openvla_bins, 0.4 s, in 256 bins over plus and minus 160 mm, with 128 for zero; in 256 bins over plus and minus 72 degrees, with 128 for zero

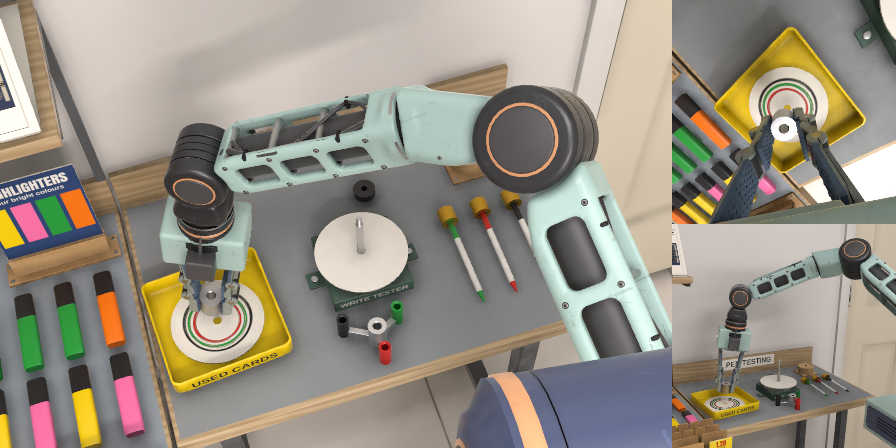R -157 92 1261, -7 54 84, 99 12 1, 27. Base. Camera 1159, -6 -56 -83

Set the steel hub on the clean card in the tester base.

164 103 119 128 131 126 35 128 128 128
